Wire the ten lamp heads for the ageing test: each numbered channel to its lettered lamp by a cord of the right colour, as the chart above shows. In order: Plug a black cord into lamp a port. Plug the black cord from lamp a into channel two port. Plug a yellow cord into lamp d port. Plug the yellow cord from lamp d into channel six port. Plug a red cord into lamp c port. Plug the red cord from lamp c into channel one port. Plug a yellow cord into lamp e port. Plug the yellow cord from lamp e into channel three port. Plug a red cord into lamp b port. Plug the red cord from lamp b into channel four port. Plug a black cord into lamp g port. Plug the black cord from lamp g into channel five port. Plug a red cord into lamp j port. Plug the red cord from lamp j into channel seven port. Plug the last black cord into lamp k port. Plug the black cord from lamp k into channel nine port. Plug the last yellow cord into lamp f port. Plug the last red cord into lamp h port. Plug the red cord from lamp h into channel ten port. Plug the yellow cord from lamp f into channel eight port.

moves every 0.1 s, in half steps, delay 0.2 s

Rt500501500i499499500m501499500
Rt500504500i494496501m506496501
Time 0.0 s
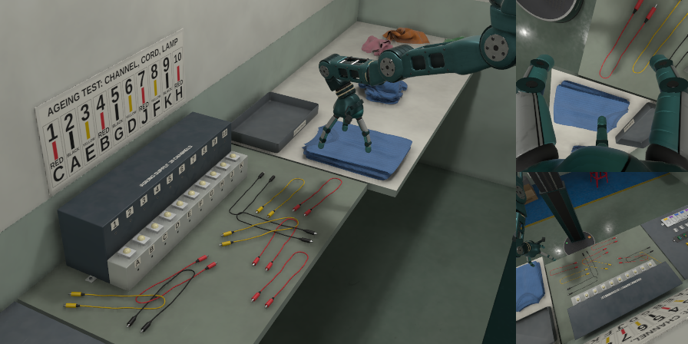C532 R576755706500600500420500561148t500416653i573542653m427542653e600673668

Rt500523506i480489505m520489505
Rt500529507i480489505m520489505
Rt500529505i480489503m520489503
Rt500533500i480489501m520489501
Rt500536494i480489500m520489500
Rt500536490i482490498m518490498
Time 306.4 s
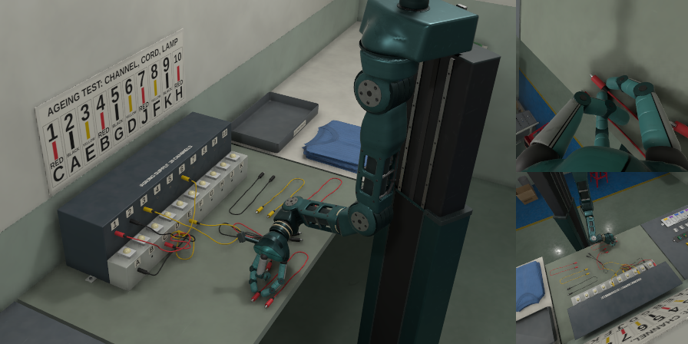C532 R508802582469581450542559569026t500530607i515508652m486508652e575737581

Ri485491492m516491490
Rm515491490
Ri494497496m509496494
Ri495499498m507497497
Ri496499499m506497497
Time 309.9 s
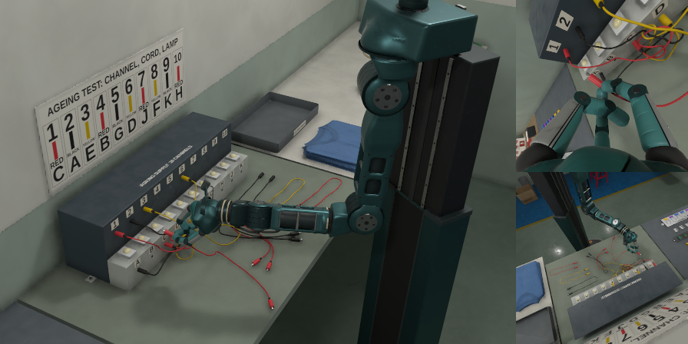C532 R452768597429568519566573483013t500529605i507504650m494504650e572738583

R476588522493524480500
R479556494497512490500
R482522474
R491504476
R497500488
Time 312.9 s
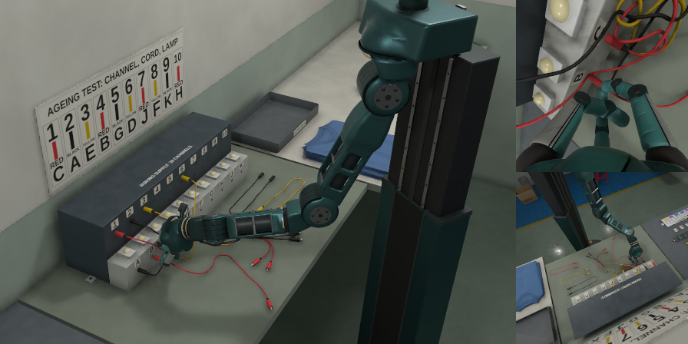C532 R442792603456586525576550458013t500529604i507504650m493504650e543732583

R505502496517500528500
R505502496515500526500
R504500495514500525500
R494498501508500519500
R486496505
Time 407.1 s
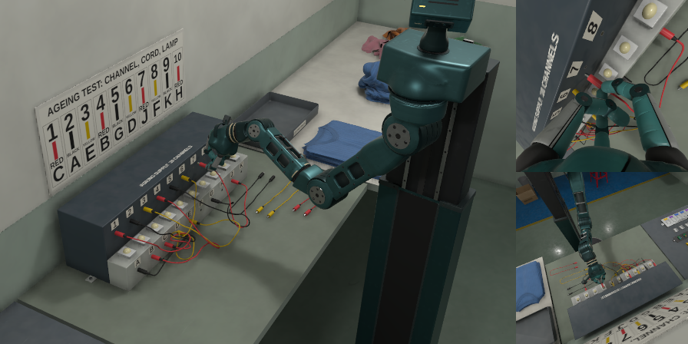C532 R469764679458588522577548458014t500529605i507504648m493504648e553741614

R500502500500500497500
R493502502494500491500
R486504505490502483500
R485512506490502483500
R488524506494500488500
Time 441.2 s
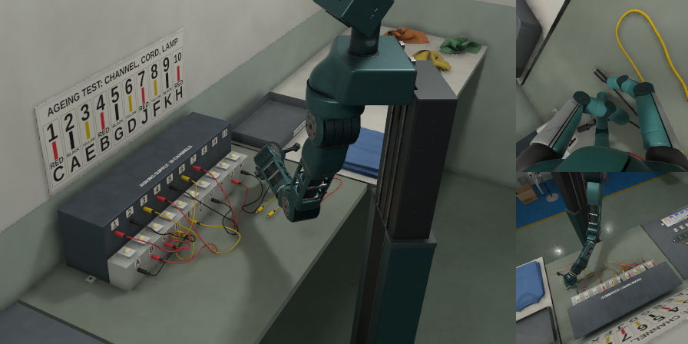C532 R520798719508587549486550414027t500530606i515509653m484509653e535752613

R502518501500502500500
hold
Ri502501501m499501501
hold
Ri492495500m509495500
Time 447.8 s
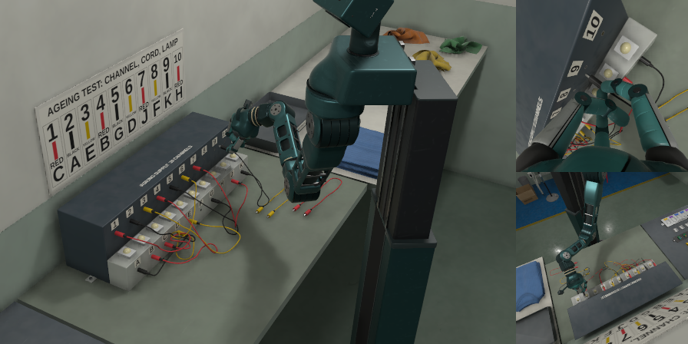C532 R485764707456587523576550459014t500529605i506504649m492504649e536746626

R485514506494508488500
R489522504498504493500
R491516506500502497500
R489506504
R488500506
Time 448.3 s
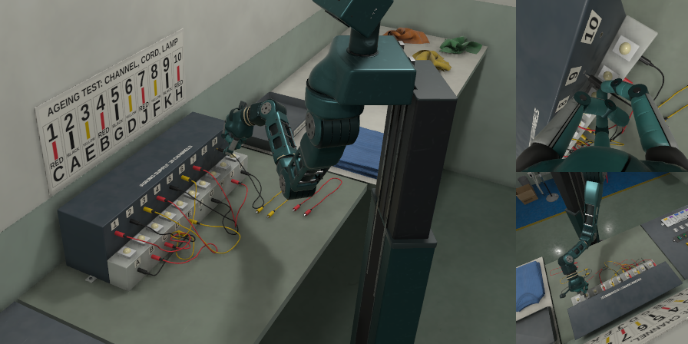C532 R482768708464591522578542454013t500529605i506504649m492504649e533745627

R489500504
hold
hold
hold
hold
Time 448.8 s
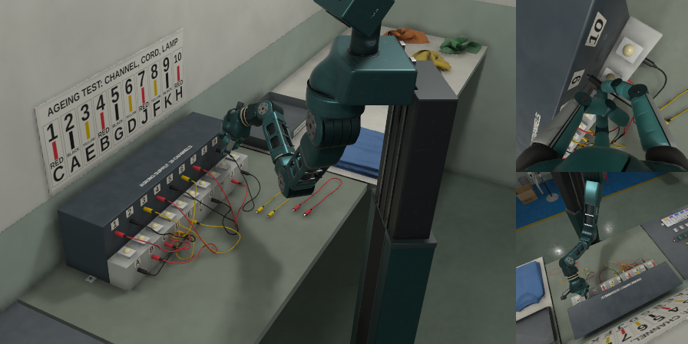C532 R480768709464591522578542454014t500529605i506504649m492504649e532744628

Rt500501501
Rt500501502
hold
R499498502506500509500
R502498501513500520500
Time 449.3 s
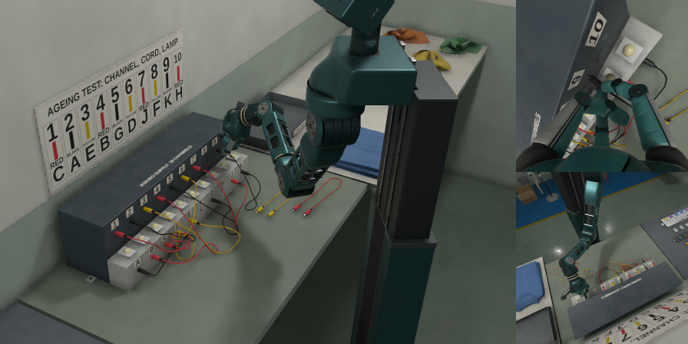C532 R480768709464591522578542454014t500530606i506504649m492504649e532744628

R504500498519500532500
R505500496523500540500
R505500496524500541500
R504500498521500536500
R498502503514500525500
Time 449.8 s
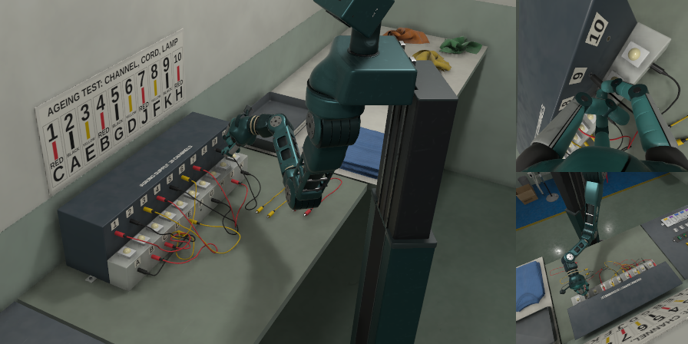C532 R481767708445577533566564461015t500530606i507504650m492504649e537749621

R490500507
R483500510
R477500510502500501500
hold
Rt500499498
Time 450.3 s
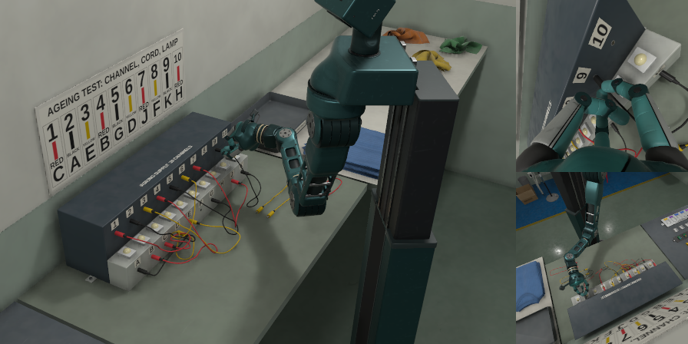C532 R480767709435565539556576466015t500530607i507504650m492505649e540751617

R496502502
R505500496
R506500495
R505500496
hold
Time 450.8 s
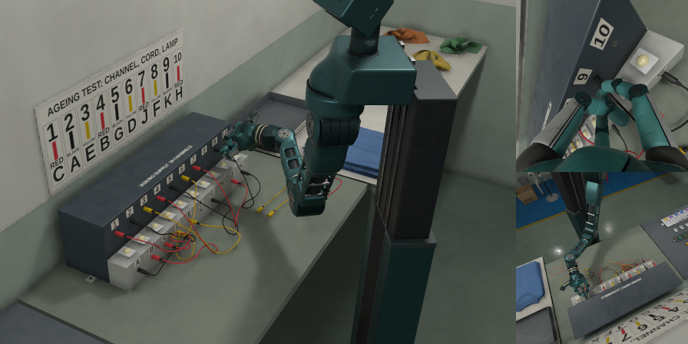C532 R480768709434565539555576467014t500529605i507504650m492505649e540752616

hold
hold
Rt500501502i508505499m492505499
hold
Rt500500499
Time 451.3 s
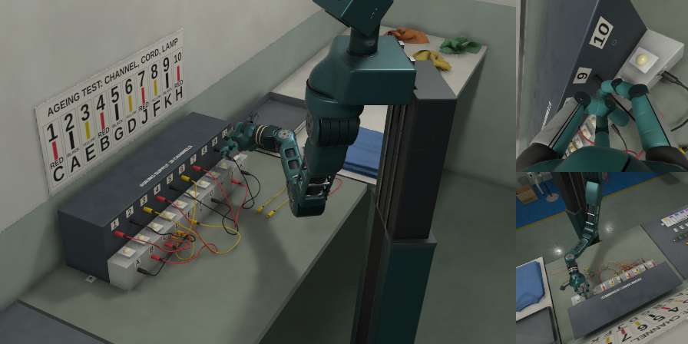C532 R480768709434564539555577467014t500529605i507504650m492505649e540752616

Ri507504502m493504502
Ri503502503m498501503
Ri501500503m500500503
Rm502499502
Rt500500501
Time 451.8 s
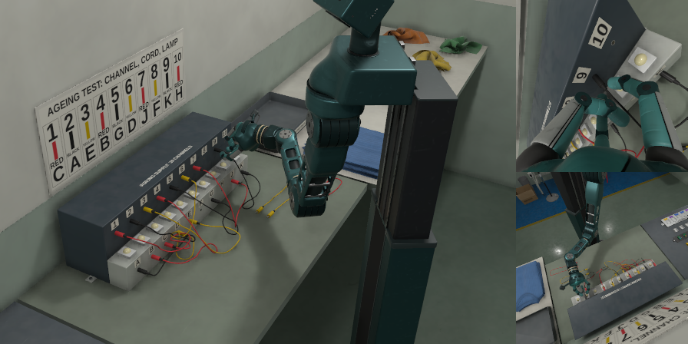C532 R480767709434564539555576467029t500529604i517510651m483510651e540752616

Rm501499501
Rt500501502i499500501
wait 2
R504474498
R510446493500496497500
R524416481497486490500
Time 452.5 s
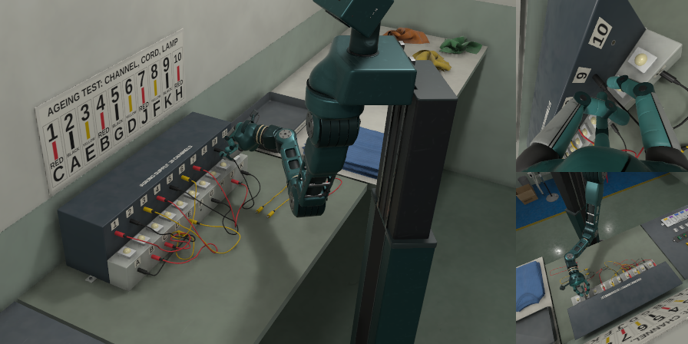C532 R480767709434565539555576467027t500530606i516509653m485509652e540752616

R537406471494478481500
R542420471493478480500
R534448475493482482500
R519476484496490489500
hold
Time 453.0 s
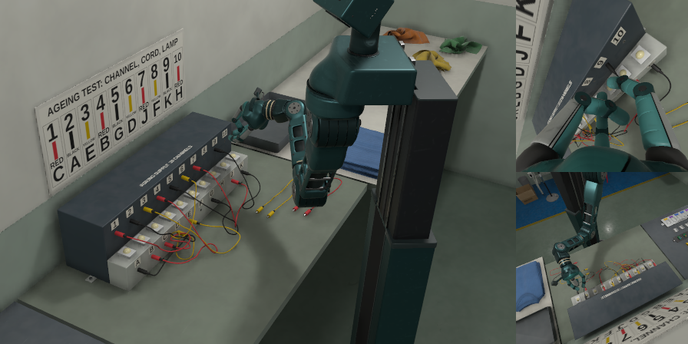C532 R488748703438573528568568473027t500530606i515509653m485509652e541748623

hold
R500500500500498500500
hold
hold
B500500501
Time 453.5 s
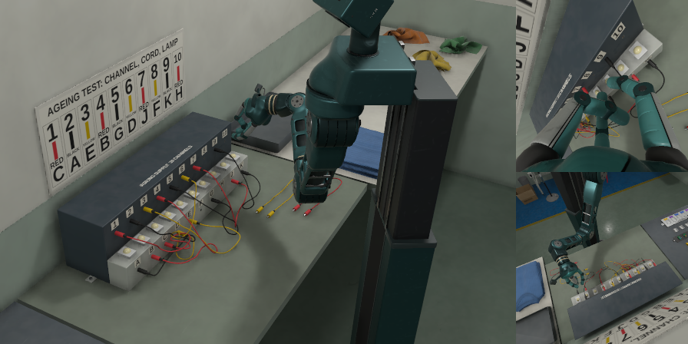C532 R489746702439575525571566474027t500530606i515509653m485509652e542747625

B500500507
B500500519
R498498499 B500500534
R497498498 B500500548
B500500559
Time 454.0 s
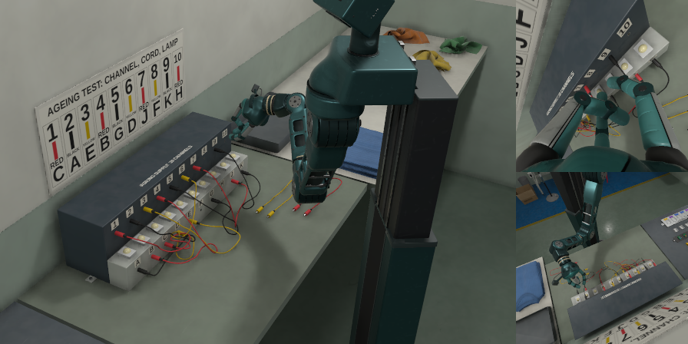C532 R486746699438575523572566477027t500530606i515509653m485509652e541747625

R497500498 B500500568
B500500574
B501500578
B501500579
B501500579
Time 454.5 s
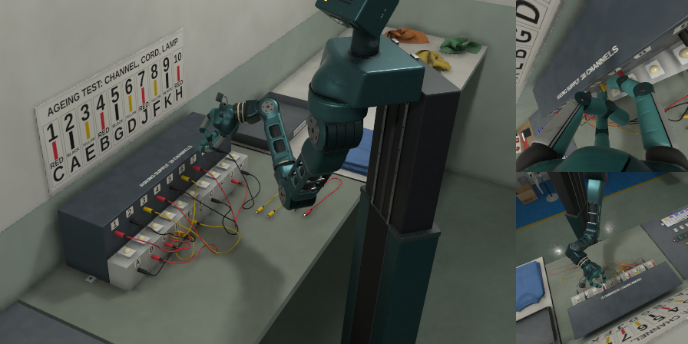C532 R461746677435575509575566494027t500530606i515509653m485509652e533747619

B500500575
B501500567
B501500557
B501500546
B500500534
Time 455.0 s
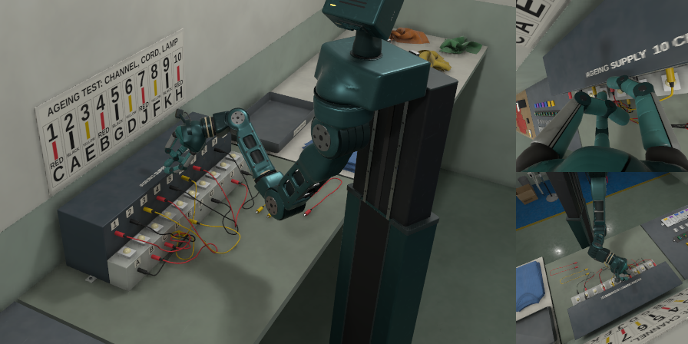C532 R439746647435575492574566513027t500530606i515509653m485509652e524747608

R500500503 B501500519
B499500507
R502500504 B494500502
B484500504
B475500506
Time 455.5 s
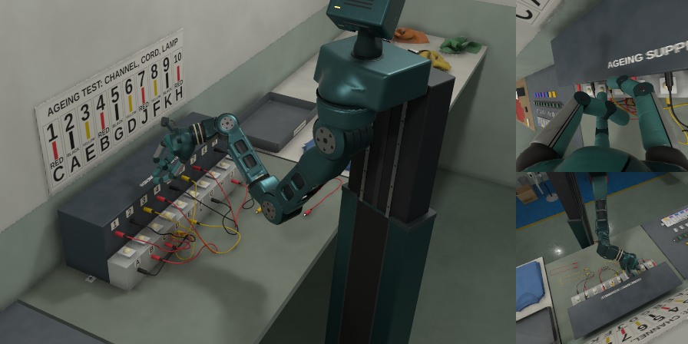C532 R434746636436575486573566520027t500530606i515509653m485509652e522747604

B466500507
B458500509
B449499513
B443499517
B437499519
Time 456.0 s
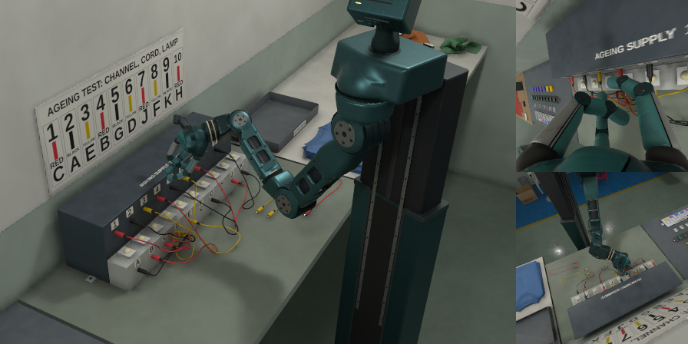C532 R445746641436575483572566523027t500530606i515509653m485509652e531747611

B433499520
B429499523
R500500500 B427499524
B426499525
B426499525
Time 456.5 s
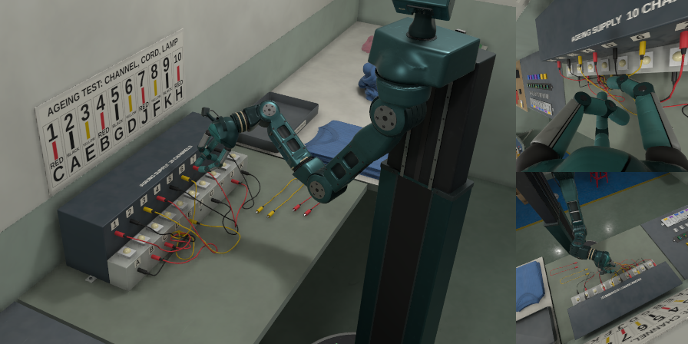C532 R466746653438575478570566528027t500530606i515509653m485509652e554747629

B427499526
R500500500 B429499525
B432499524
B437499523
B443499521
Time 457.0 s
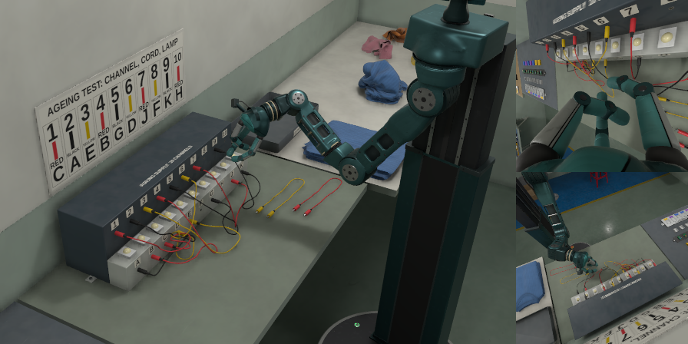C532 R489746668440575473567566534027t500530606i515509653m485509652e578747652

B450499518
B457499515
R498500499 B465500512
B474500508
B484500506
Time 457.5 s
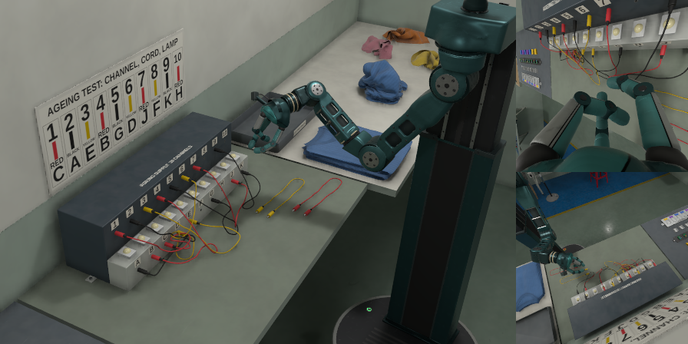C532 R504746679442575469564566539027t500530606i515509653m485509652e595747671

B493500505
R496502495
hold
hold
hold
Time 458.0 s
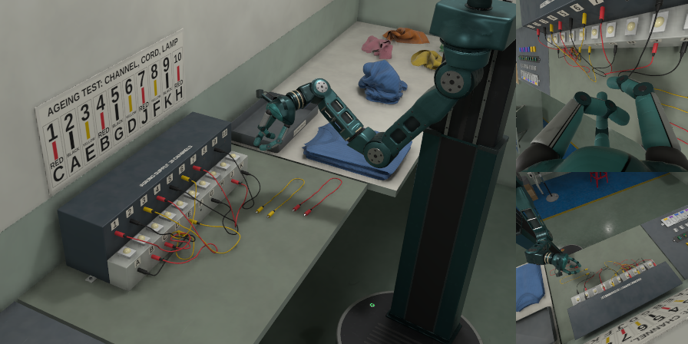C532 R507746682442575468564566540027t500530606i515509653m485509652e600747676

hold
hold
hold
hold
hold
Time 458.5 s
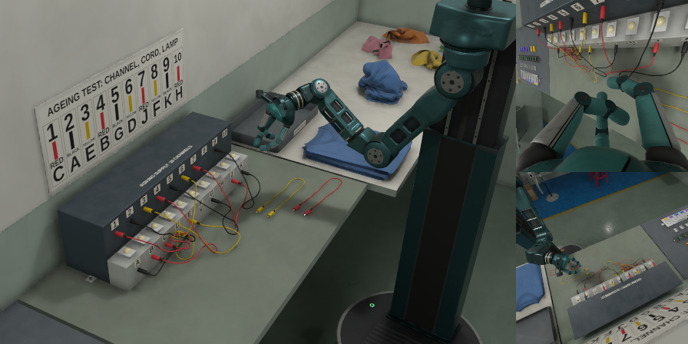C532 R507746682442575468564566540027t500530606i515509653m485509652e599747676

hold
R500504500
R500516500e500516500
R500532500e500534500
R500548500e500546500
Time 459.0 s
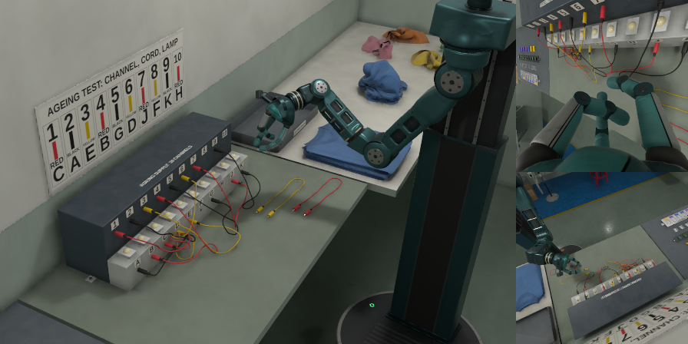C532 R507747682442575468564566540027t500530606i515509653m485509652e600748676

R500552500e501548498
R500552500e501548498
R501542498e500546500
R500526500e496534502
R500508500
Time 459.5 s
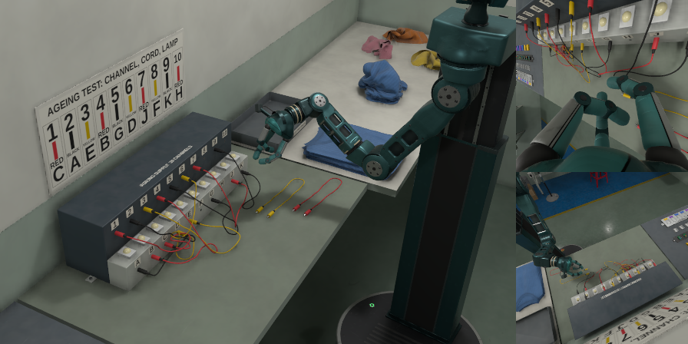C532 R507759682443575468564566540027t500530606i515509653m485509652e600757676

hold
hold
hold
hold
R504518501502492497500
R509542504503482492500
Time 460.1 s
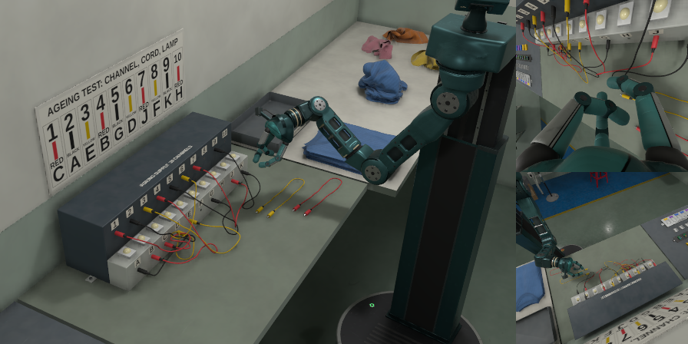C532 R507761682442575468564566540027t500530606i515509653m485509652e599762676

R513574510507470488500
R516598512510460483500
R520612513513456482500
R522608511514458485500
R518584506511466488500
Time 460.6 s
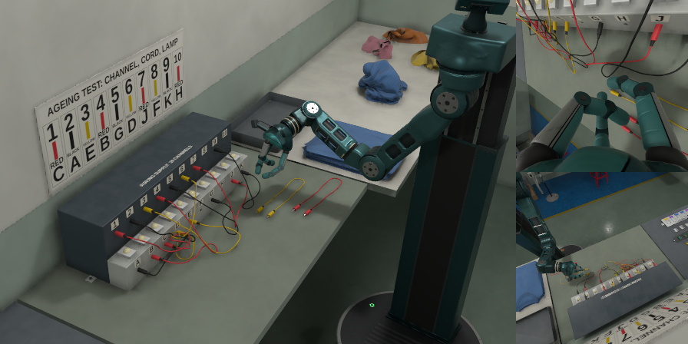C532 R510775683456581462560559555027t500530606i515509653m485509652e597759679

R512556504509476492500
R506530502506488495500
R504512501
hold
R500500500500500500500
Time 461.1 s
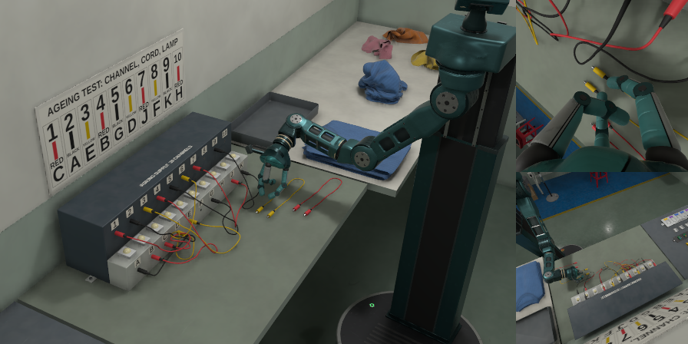C532 R514794685474588460548548574027t500530606i515509653m485509652e592754683

hold
hold
R495512494
R490524487
R486532482500498500500
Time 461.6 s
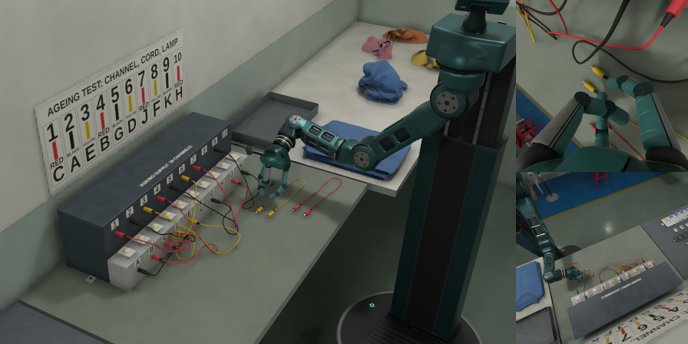C532 R514794685474588460548548574027t500530606i515509653m485509652e591754683

R486532485
R491530488
R496526495
R500516497
Ri501501500
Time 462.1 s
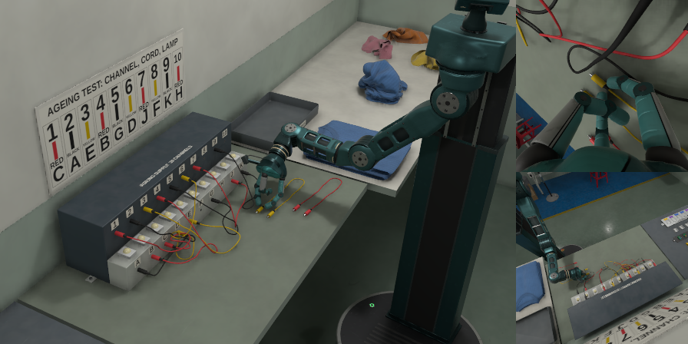C532 R511801682474588459547548574027t500530606i515509653m485509652e590753682

Ri502501501m499501501
Ri503502501m498501502
Ri492496500m508495500
Ri484491491m516491491
Rm514492492
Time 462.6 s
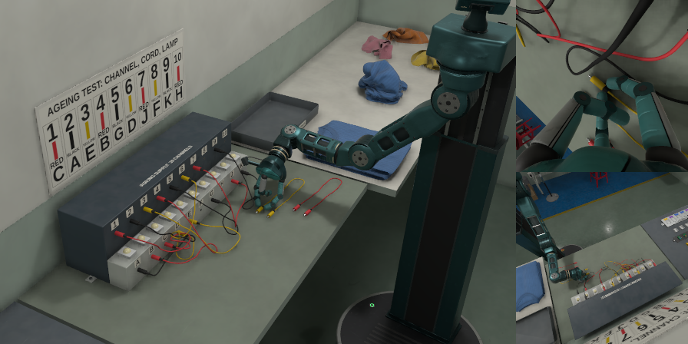C532 R511802682474588460547548574026t500530606i515508652m485509652e589753682

Ri493496495m507497495
Ri495498497m506498497
Ri495498498
Rt500499499i495498498
hold
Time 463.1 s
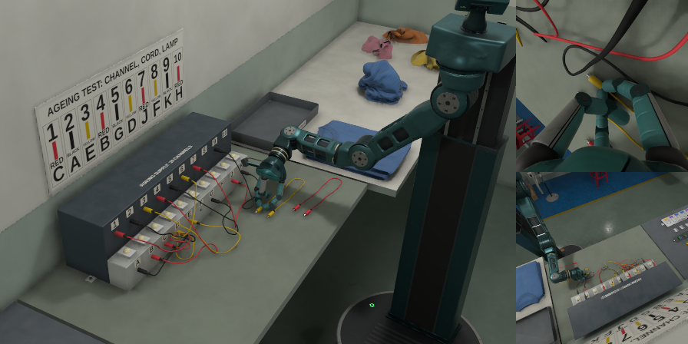C532 R511803681474588460547548574016t500530607i508505649m492505649e589753682

hold
hold
hold
R500500497
R498498499
R498496499
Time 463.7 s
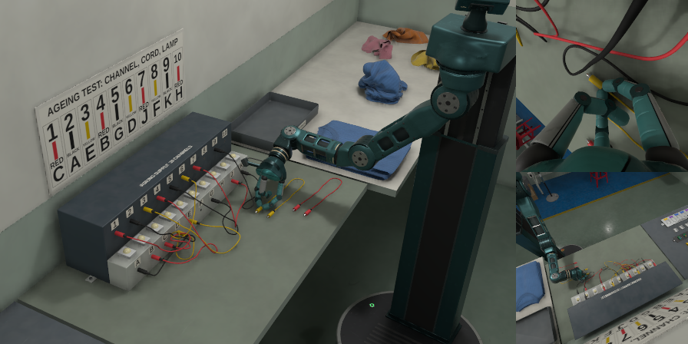C532 R511803681474588460547548574016t500529605i509505650m492505650e589753682

R500492500
R503482500500500503500
R504474498504502508500t500500499i494496497m507496496
R508468493506508519500t500500498i493496496m509495495
R514468485507512528500i492496495m510494494
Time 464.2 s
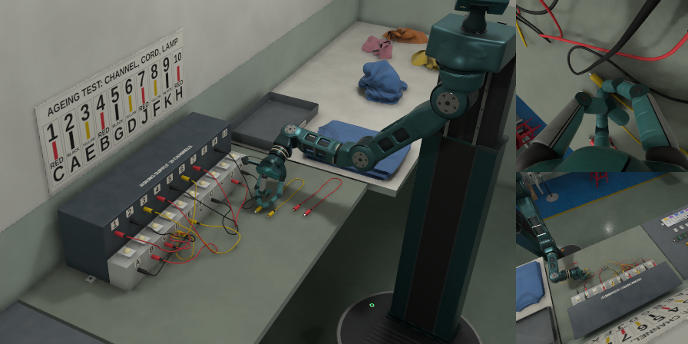C532 R511801681473588460546548574014t500529606i508505649m493504649e590753682

R522468477505520536500m511494493
R526468469500526543500t500500501m511493493
R534468458494534548500i492496496
R539466449487542550500t500500502
R545464437478548549500
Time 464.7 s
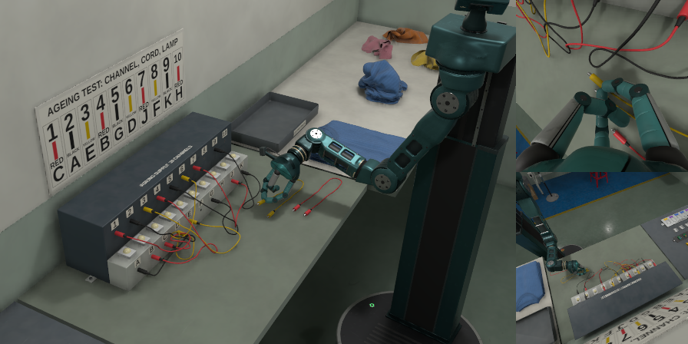C532 R515792676443577470543558569014t500529604i508504649m493504649e607766672

R548460433475548544500
R547458431472546534500
R538460436471542526500
R517468448471538516500
R495478464474534508500
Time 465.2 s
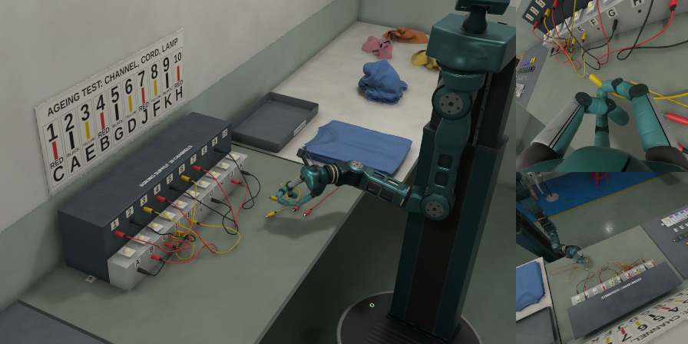C532 R526780659411544490539585535014t500529606i508504650m493504650e646774648

R481490478482524501500
R479500492488516496500
R477502500492512497500
R476500502494510498500
R477502500494510498500
